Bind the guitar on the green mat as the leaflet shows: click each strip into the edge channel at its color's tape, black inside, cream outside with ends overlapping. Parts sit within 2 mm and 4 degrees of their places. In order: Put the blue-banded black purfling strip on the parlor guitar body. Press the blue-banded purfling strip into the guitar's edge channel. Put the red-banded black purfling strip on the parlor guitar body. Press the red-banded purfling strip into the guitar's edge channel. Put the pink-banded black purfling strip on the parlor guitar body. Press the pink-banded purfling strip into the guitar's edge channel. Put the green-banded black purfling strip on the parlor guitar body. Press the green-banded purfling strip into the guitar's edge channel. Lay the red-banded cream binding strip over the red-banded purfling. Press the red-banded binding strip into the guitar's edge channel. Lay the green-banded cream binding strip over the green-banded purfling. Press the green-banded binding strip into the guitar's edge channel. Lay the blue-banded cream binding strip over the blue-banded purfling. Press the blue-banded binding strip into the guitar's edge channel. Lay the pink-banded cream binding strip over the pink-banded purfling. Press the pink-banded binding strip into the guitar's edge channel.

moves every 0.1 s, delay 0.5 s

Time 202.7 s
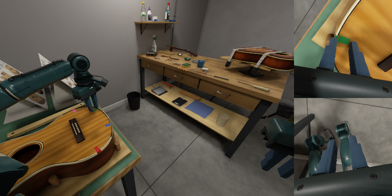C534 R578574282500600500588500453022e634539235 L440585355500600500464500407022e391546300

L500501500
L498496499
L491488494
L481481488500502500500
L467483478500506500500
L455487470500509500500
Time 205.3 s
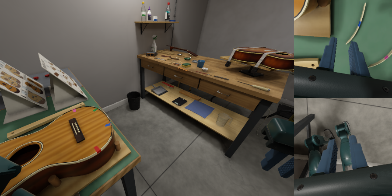C534 R578574282500600500588500453022e634538235 L348589295501600500412501452022e377538225

hold
hold
L501505503500501500500
L502510505500502500500
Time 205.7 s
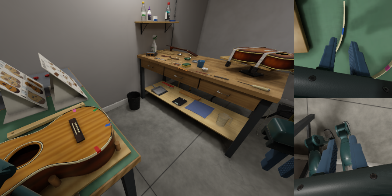C534 R578574282500600500588500453022e634538235 L343604292500600500408500461022e377541225

L501512504e498506503
L500510501e500507502
L500506500
hold
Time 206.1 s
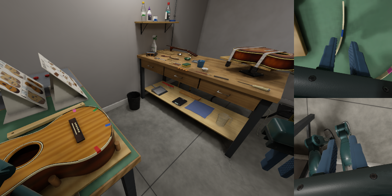C534 R578574282500600500588500453022e634538235 L343606292500600500408500461022e376541225

hold
hold
L500500500500500500478
hold
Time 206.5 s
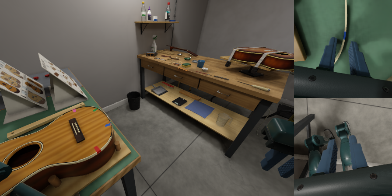C534 R578574282500600500588500453022e634538235 L343610293500600500407500463022e376543226

hold
hold
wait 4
L500498500
L501486500
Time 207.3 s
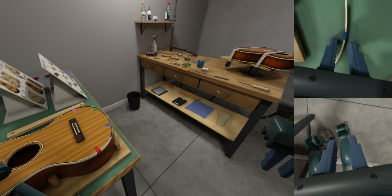C534 R578574282500600500588500453022e634538235 L343610293500600500407500463007e376543226

L503472501
L508457503500504500500
L516448505500510500500
L526448507500523499500e501489499
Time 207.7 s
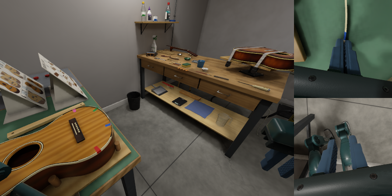C534 R578574282500600500588500453022e634538235 L343610293500600500407500463002e376543226

L535455510499536499500e500494501
L545464513499543500500e499496504
L552473515500544500500e499491505
L556483516500543499500e498489510
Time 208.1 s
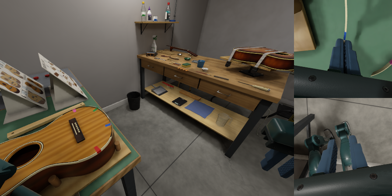C534 R578574282501600500588500453022e634538235 L347593294499600501405500469002e377538224

L558490517500544499500
L560497518500545499500
L559499517500544499500
L560500517499544499500
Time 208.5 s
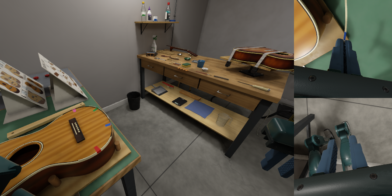C534 R578574282501600500588500453022e634539235 L368576300499600500405499532002e377535225

L559500517500544499500
L559501517500544499500e495510547
L559501516500543499500
L558500517500543500500
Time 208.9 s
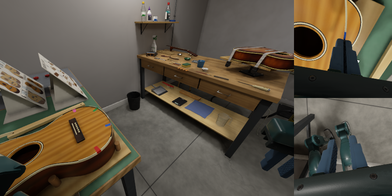C534 R578574282501600500588500453022e634538235 L390574306499600500438499578002e374534234

L558501517500543499500
L558501517500543499500
L558501516500543499500
L558502517500543499500
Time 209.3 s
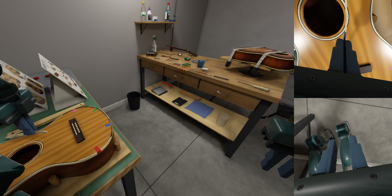C534 R578574282501600500588500453022e634539235 L415575313500600500498500600002e373537254

L558504517500542499500e535508561
L554507515501535499500e538505551
L549510513501527500500e536506542
L537515510500515500500
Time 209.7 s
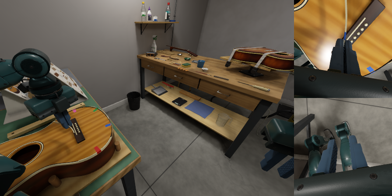C534 R578574282501600500588499453022e634539235 L440575320500600500558500581002e379541281

L524517507500505499500
L512512504
hold
hold
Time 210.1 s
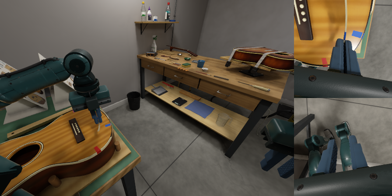C534 R578574282501600500588500453022e634539235 L463578327499600500591501541002e395545304

hold
L499503500500501500500
L499507500
L499508500500501500500
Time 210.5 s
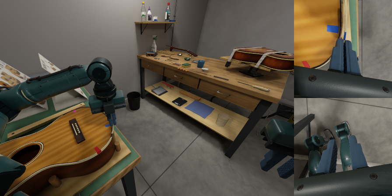C534 R578575282500600500588500453022e634539235 L470583329500600500593500536002e399547309

L498507499
L497504499
L496502499
L498501499
L499501499
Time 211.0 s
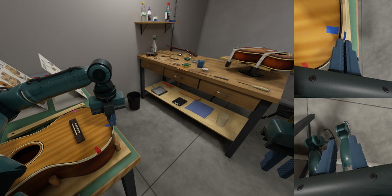C534 R578575282500600500588500453022e634539235 L469584329500600500594500535002e399548308

L500502500
L500503500
hold
hold
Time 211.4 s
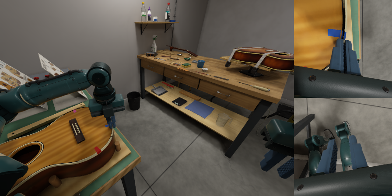C534 R578575282500600500588500453022e634539235 L468586328500600500594500535002e398548307

L500501500500500500520
L500500500
L499497500
L497495499
L493495497
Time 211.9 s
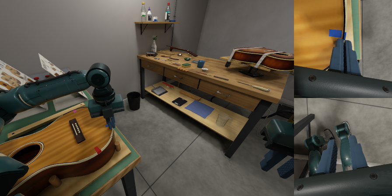C534 R578575282500600500588500453022e634539235 L468586328500600500594500535002e397548307

L490498496
L493502497
L497505499
L499506500
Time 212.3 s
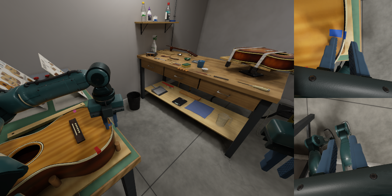C534 R578575282500600500588500453022e634539235 L467585328500600500594500535022e397548307

L500505500
hold
L500505500
hold
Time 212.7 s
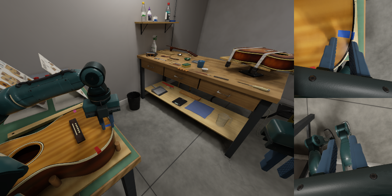C534 R578575282500600500588500453022e634539235 L465586327500600500594500535022e395548304

hold
L500500500
L498496499
L490488497499499501500
L479482494500495500500
L462485490500484500500
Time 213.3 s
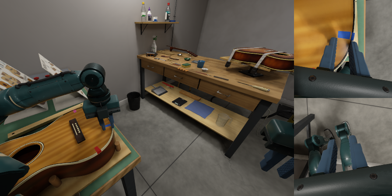C534 R578575282500600500588500453022e634539235 L465586327501600501594499535022e394548304

L447492486500473500500
L440497483500468500500
L439498483500466500500
L439499483499466501500e477488432
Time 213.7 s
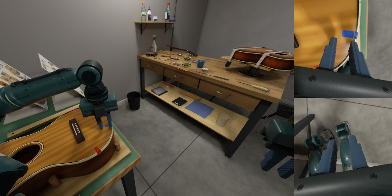C534 R578575282500600500588500453022e634539235 L460582326500600500593500538022e391546301

L439500484499466501500e485491434
L439500484500466500500e492493436
L439500484500466500500e498493442
L439500484500466501500e502494448
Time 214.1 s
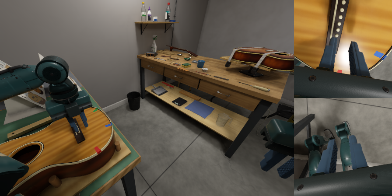C534 R578575282500600500588500453022e634539235 L433579318500600501563499578022e377540275

L439500483499467501500
L439500483500467501500
L440500483500467501500
L439500484500466501500e506498478
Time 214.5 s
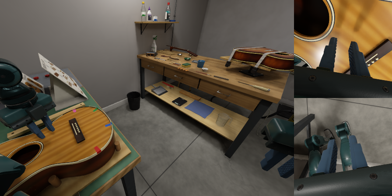C534 R578574282500600500588500453022e634539235 L410579312501600500523499597022e373537248

L439500484500466501500
L439502484500466500500
L439505485500467500500
L438509487499466501500
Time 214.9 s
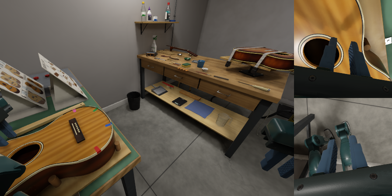C534 R578574282500600500588500453022e634539235 L384579305500600500474500597022e375534231

L439514490499466501500
L442521493500467501500
L444527496500467501500
L451532500500468501500
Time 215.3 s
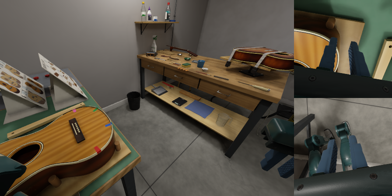C534 R578574282500600500588500453022e634539235 L358580298501600500431500572022e377533225

L459534504500472501500
L469532505500479502500
L479526506500487502500
L490515505500494501500
